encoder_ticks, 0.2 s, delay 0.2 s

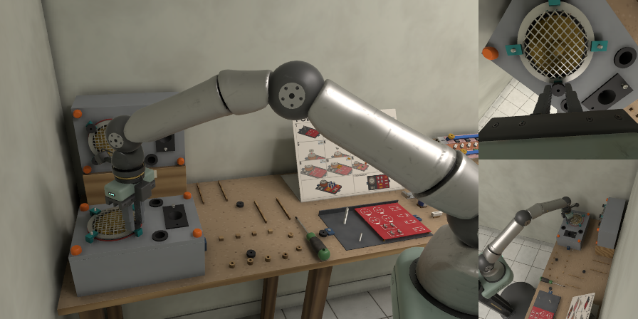R joints 1 58 6 59 -5 63 13, 721 20 156, 0 0 -100, -15 -99 0, 24. Torso joints 566. Base. Camera 295 597 670, 26 -85 -45, -95 -31 4
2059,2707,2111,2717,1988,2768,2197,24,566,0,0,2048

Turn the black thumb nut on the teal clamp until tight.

2003,2706,1994,2716,2099,2770,2700,0,566,0,0,2048
